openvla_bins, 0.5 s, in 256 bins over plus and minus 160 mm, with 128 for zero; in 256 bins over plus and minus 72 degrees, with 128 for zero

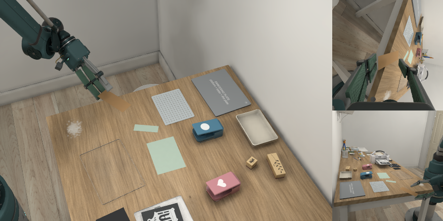R -250 -86 1643, 63 77 11, 45 -24 -86, 77. Camera 1952, -3 -66 -75

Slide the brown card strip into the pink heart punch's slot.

128 128 128 128 128 128 49
